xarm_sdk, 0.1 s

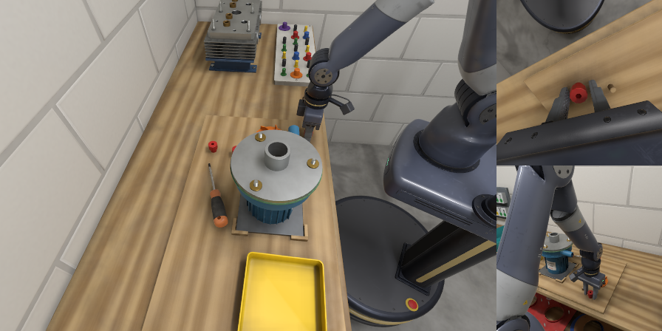R 414 114 30, 0 0 -100, -30 95 0, 35. Base. Camera 262 693 596, 33 -52 -78, -85 -53 0
arm.set_servo_cartesian([413.7, 114.3, 29.8, -179.9, 0.2, -162.3])
arm.set_gripper_position(273)
base.move(0.0, 0.0, 0.0)

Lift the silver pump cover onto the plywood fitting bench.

arm.set_servo_cartesian([413.4, 114.2, 41.1, -180.0, 0.2, -162.2])
